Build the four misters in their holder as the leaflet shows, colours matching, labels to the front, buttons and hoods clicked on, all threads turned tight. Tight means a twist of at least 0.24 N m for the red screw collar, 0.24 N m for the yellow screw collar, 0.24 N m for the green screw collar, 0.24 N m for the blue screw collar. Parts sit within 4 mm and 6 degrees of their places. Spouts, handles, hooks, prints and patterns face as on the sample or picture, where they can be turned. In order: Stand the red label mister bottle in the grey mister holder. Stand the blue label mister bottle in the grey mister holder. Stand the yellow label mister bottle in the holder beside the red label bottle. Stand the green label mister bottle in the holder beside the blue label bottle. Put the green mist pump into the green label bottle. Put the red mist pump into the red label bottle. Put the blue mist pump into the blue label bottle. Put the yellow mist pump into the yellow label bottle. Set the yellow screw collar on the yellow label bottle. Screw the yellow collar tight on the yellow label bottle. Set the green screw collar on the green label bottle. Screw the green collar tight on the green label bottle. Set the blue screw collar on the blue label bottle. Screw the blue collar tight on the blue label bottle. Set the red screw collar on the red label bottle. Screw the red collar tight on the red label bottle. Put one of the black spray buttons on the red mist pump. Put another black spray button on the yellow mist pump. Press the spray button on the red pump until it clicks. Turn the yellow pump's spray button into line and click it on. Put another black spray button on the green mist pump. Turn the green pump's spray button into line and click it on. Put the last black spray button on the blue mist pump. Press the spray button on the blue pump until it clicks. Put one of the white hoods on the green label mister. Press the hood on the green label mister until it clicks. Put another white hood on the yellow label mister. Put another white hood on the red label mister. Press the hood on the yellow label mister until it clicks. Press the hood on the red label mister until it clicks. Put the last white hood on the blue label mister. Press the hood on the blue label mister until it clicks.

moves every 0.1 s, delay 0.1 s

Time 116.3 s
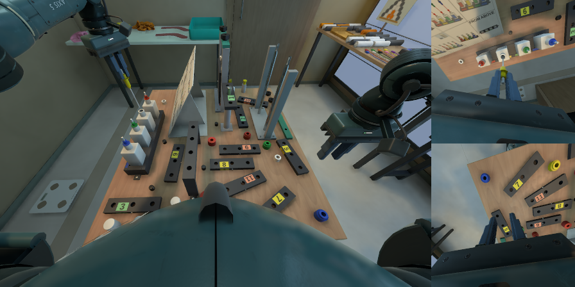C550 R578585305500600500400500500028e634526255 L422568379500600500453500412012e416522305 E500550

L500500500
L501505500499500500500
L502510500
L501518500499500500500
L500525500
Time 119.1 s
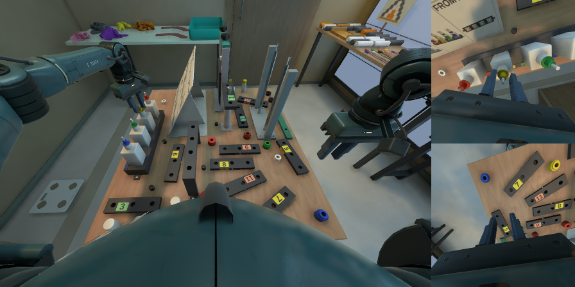C550 R578585306500600500400500500029e634526256 L423603379500600499453499412028e414538306 E500550

R471507517500499500500 L513485489500503500500
R462509522 L522488480500505500500
R457510525e468481548 L531495470500507500500
R455510528e463484548 L536501464499509500500
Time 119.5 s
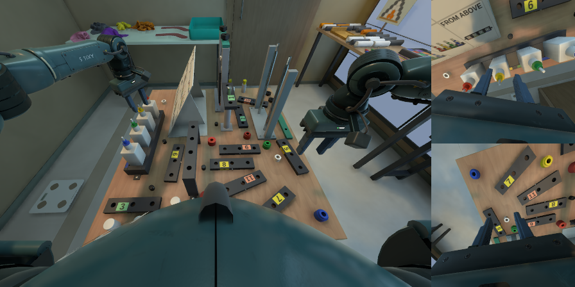C550 R567588312500600500400500499046e627520269 L428598375500600500449499414046e409534303 E500550

R456510531500499501500e461491545 L539502463499509500500
R459511535e460497541 L540502463500509500500
R466512540 L540502464500509500500
R474511546 L540503463499509499500
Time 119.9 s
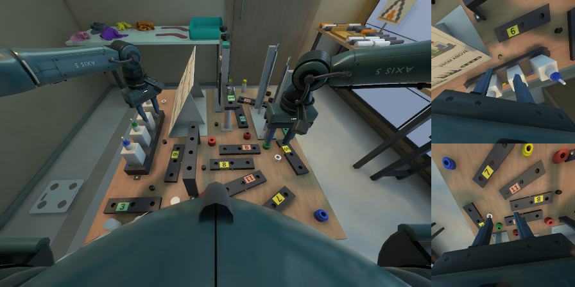C550 R549592325500600499400500499046e611516288 L444599359499600500439499421046e402531298 E500550

R483511551501499501500 L540503464499510499500
R493511553 L540502464500509500500
R500510554501499500500 L540502464500509500500
R504514553e472517518 L539502464500509500500
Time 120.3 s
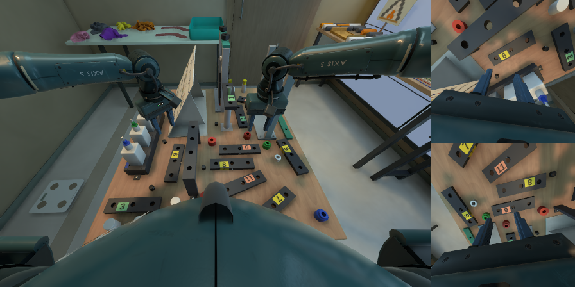C550 R541597346500600500400500498046e597521300 L460600344500600499428499430046e403530299 E500550

R504520552e469522518 L539503464500509500500
R504529545e469527516 L540502464500509500500e520495511
R503539535 L540502464499509500500e524494512
R503545523 L540502463499509500500
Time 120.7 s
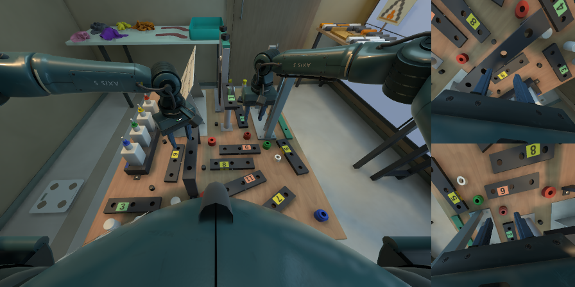C550 R542605366500600500400500497046e584530308 L477600328499600500420499440046e409528302 E500550

R503546512 L540503462500509500500
R503539505 L540503463500509499500
R502527502 L540502464500509499500
R501515501 L540502464499509500500
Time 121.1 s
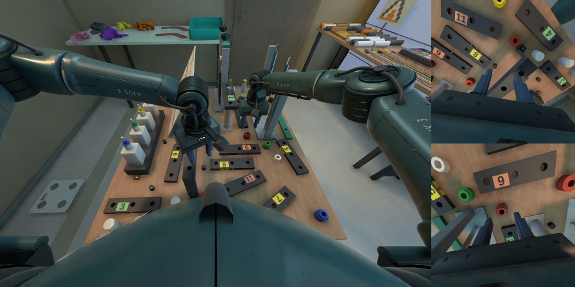C550 R542623372500600500400500497046e576543310 L493601313499600500413499451046e421527308 E500550

R501506500500500500500 L539503463499509500500
L539507463500509500500
R500499500 L538513465500509499500
L534523470500509500500
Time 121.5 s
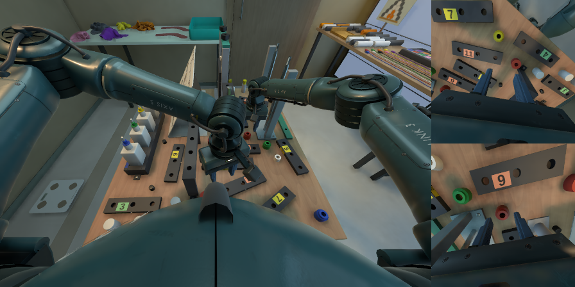C550 R543627373500600500400500497046e575545310 L510603298499600500407499463046e439528311 E500550

L526535477500509500500
L517542485500508499500
L508543493500505499500
L502536498500503500500
